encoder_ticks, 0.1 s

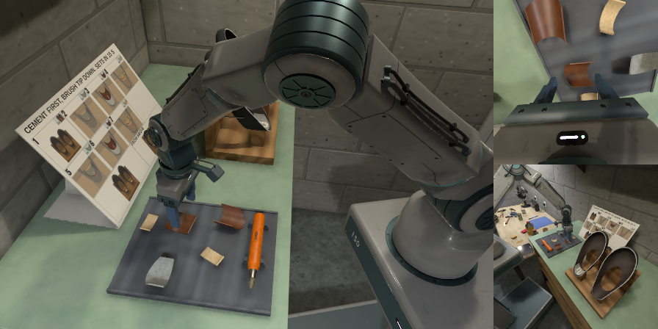R joints -3 48 -38 103 41 44 -30, 522 -220 63, -1 0 -100, 46 89 -1, 74. Torso joints 555. Camera 501 311 665, -17 -73 -66, -98 19 4
2019,2592,1612,3222,2511,2549,1708,74,555

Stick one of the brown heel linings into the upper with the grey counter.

2034,2619,1634,3221,2533,2522,1693,74,554
